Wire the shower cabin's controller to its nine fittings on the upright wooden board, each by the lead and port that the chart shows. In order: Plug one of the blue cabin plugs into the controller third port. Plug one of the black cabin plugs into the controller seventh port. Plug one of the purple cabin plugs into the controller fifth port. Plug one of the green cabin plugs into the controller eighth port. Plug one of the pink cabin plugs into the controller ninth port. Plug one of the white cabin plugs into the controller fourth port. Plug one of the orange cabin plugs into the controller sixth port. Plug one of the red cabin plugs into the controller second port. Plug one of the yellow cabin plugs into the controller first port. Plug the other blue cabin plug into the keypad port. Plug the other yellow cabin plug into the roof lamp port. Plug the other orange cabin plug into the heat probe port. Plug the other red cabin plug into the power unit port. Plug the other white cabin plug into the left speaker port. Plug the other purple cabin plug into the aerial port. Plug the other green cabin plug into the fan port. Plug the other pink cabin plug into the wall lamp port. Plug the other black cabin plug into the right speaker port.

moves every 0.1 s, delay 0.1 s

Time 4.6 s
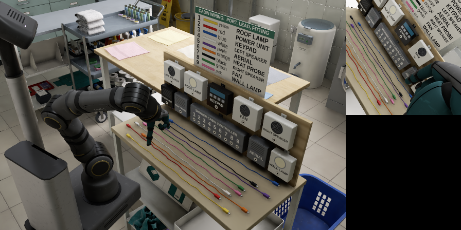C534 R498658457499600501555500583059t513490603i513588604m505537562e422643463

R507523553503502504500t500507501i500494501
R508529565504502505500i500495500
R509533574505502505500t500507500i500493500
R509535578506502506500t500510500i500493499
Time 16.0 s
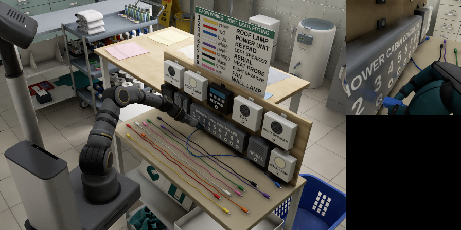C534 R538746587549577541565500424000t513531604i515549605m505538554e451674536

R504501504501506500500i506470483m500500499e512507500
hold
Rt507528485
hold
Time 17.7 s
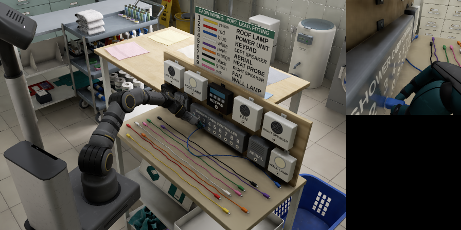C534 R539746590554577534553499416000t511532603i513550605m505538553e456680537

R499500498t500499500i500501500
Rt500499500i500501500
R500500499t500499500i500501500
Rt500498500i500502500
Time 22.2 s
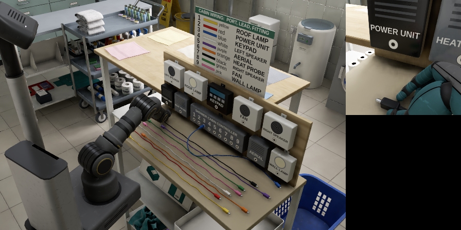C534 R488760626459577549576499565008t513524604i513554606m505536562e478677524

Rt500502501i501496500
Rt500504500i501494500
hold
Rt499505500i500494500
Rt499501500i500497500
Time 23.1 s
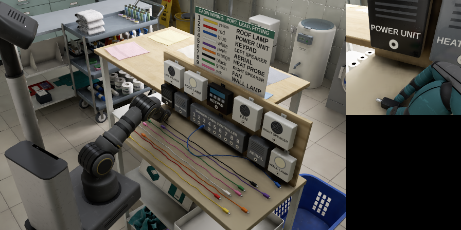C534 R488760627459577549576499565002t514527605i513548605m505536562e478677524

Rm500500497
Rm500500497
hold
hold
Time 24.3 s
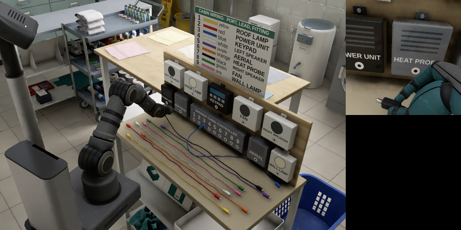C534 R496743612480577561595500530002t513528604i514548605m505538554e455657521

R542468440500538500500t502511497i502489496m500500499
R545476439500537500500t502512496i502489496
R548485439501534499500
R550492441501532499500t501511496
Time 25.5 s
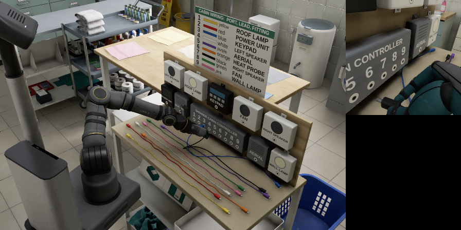C534 R545741561539576551579500439002t514528604i513548606m506537553e431677538

R541514491500517500500t501511497i502489496
R530511502499512500500t501512496
R517507505
hold
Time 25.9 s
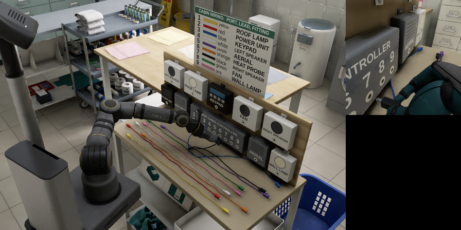C534 R559746558548577543566500425002t514528604i514548606m506537553e441697544

hold
Rt500508498i501492497
Rt500505499i501495498m500500501
Rm500500502
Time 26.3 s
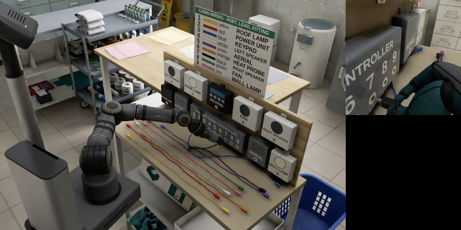C534 R560746558548577542566500425002t514528604i514548606m506537553e442698544

R501500501i500495498
R502500502m500500502
R503500503
R504500503
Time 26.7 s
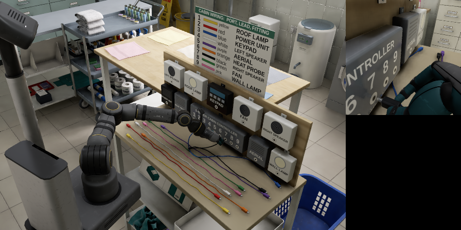C534 R560746559548577542566500425002t514528605i513548605m506537555e442698544

R505500503
R505500503
R504499503
hold
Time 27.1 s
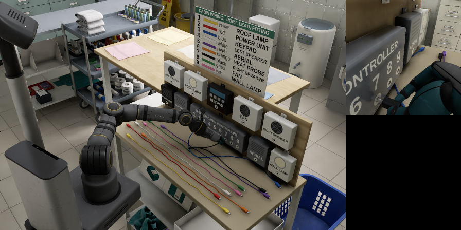C534 R561746560548577542566500425002t513528605i513548605m506537555e443699544

Rt501506498i501493498
R502500501t501508498i501492498m500500499
Rt502509497i502491497
Rt502510497i502489496m500500498
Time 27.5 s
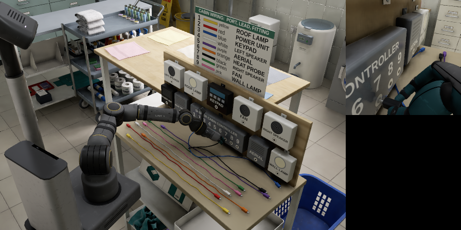C534 R561746560548577542566500425002t513528604i513548606m506537555e444699544

R502501501500501500500t502514495i502485494
R503501503501503500500t503523490i504477489
R503501504501506500500t504530485i506471483
R504501505500507500500
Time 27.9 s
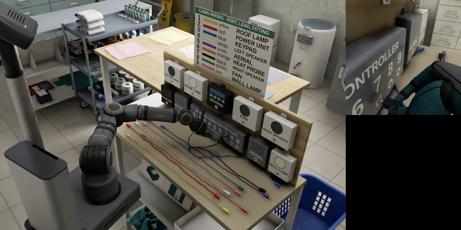C534 R561746560549577541564500423000t513530604i513548605m506537553e444701544

R504501504500506500500i506470483
R504501504
Rt506528486
hold
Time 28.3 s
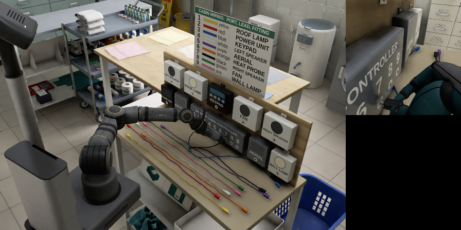C534 R562746560551577538559500420000t511531603i514548606m506537553e445703544

hold
R503501505500501499500
R503500507500503500500
R505500508500504500500
R506500509500505500500t509527486i507469482m500500499
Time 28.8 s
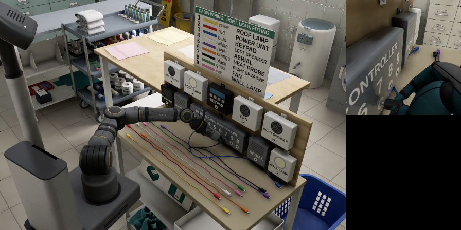C534 R562746561552576538558500419000t511531603i514548606m506537553e445704544

R507501509
R507502509500503499500
R507502508t507527486i507469482
R507502508501500500500
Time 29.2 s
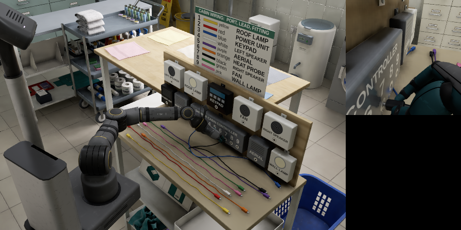C534 R562746561554577534554500416000t510531603i513549606m506537553e447706544

R506502507
hold
hold
R504503507
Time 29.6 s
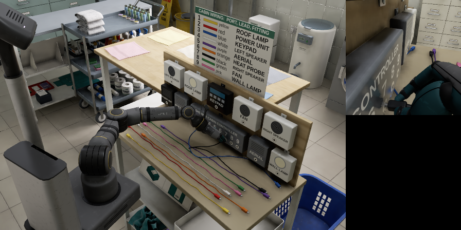C534 R563745562554577534553500415000t506533602i513549606m506537553e448707544

R503504508
R504504509
hold
R505503509
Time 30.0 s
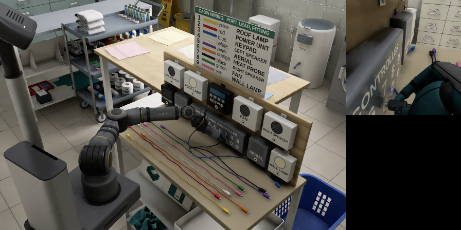C534 R563746562554577534553500415000t506533602i513549606m506537553e448707544

Rt510525488
R505502508
hold
hold
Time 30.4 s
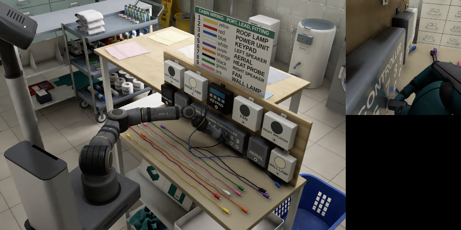C534 R564746563554577534553500415000t506533602i513549606m506537553e448707544

R501501502t507519492i505475488
R499500499t503507498i502491497
R499500498t500499500i500501500
R499500499t500499500i500501500
Rt500498500i499501500
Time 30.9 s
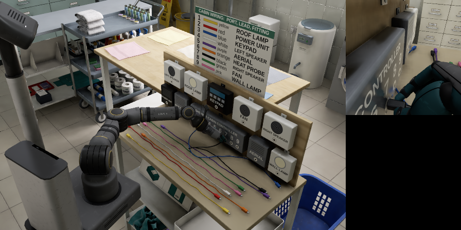C534 R563746562554576535554500416001t506531603i513551606m506537553e447706544

Rt500498500i499502500
Rt500496499i499503499
Ri500504499
Rt501498500m500500502
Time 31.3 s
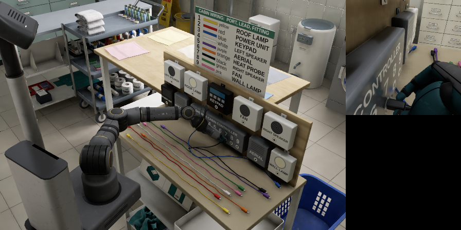C534 R563746562554576535554500416004t506528602i513554606m506537552e447706544

R497496498t504498502i500501500
R491489494t505498502i500499500m500498506
R481482495500495500500t505498502m500499507
R470479498500487500500
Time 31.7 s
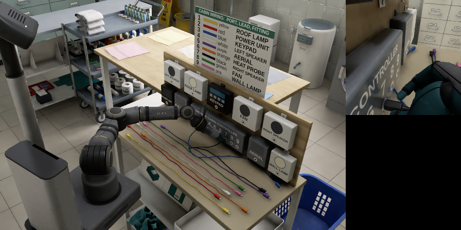C534 R562744561554576535554500416008t510526604i513555605m506536556e446705544

R461481505500478500500i500499500e456457498
R456486511500470500500t501500500m500500502
R457490514499469500500t501500500
R464494513499472500500m500500502e488425474
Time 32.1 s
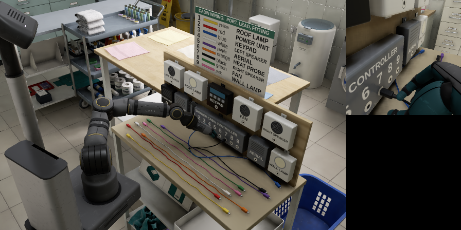C534 R547738564542576550576501435008t512525604i513555605m506536561e431686542

R471496511499477500500e504426467
R475500507498480501500e527421453
R474500509498479501500e549416433
R468496516499474501500e557425422
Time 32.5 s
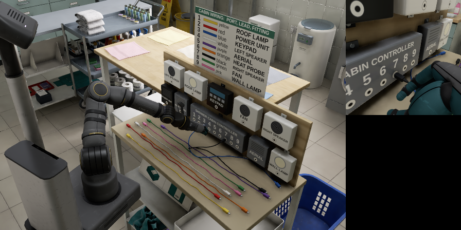C534 R537739566528577557589500455008t512525604i513554605m506536563e437661529

R463489525501467499500e551445424
R459487532502463499500
R457492535502461499500
R457498537501460500500
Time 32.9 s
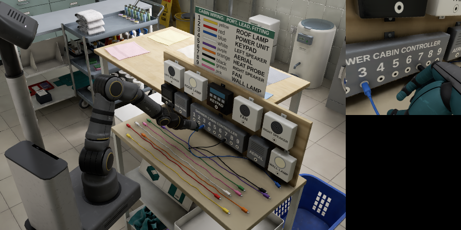C534 R526736573510577563599500485008t512525604i513554605m506536563e450648512

R458504539501460501500
R459510541500461501500
R460514543500461502500
R460517545500461502500
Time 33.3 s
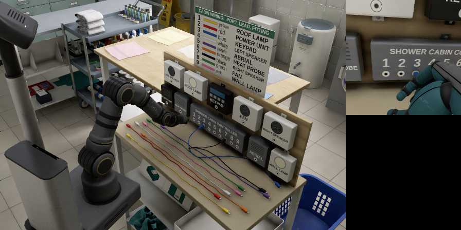C534 R509738587480577560594499533008t512525604i513554605m506536563e464648503

R465521543500464502500
R475529537501470501500
R486535528501479501500
R496536518501488501500
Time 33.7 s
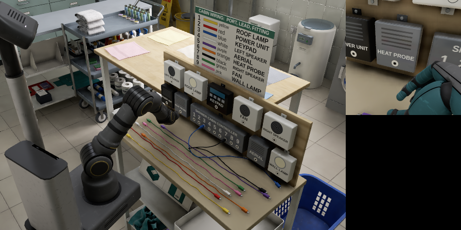C534 R498746599460577549577499564008t512525604i513554605m506536563e481660502

R501530509
R502520503
hold
hold
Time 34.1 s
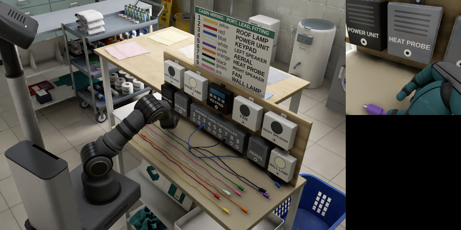C534 R498753602457576548574499568008t512525604i513554605m506536563e486666504

hold
hold
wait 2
R496504505
R492510510499501500500
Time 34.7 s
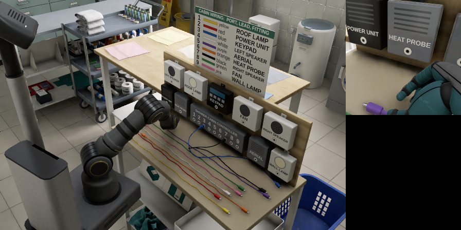C534 R498754602457576548574500568008t512525604i513554605m506536563e486666504

R489515513
R489518513
R492515510
R494511507
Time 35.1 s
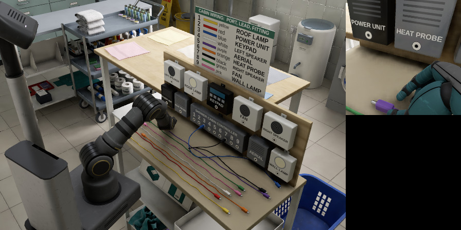C534 R494758605457577547574500567008t512525604i513554605m506536563e484668510

R497506504
hold
hold
Rt499502500i500497500
Rt499504500i500495500
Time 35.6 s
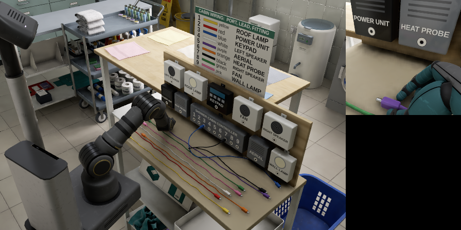C534 R493760607457577548574500567008t513525604i513554605m506536563e482669513

hold
Rt500504500i501494500
Rt500504500i501494500
Rt499501499i500497499
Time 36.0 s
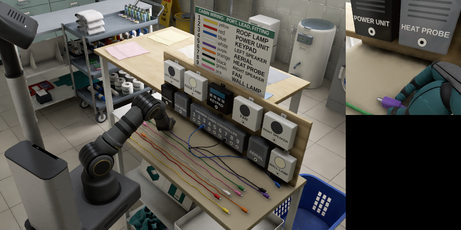C534 R493760607457577548574500567003t513528605i513550606m506536563e482669513

Rt500505498i501494497m500500499
Rt500510497i501491496m500500497
Rt500511496i502490496
Rm500500497
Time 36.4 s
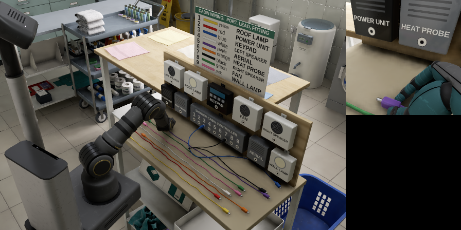C534 R493760607457577548574500567001t514528604i513548605m506536561e482669513

Rt500510497m500500497
hold
Rm500500497
hold
hold
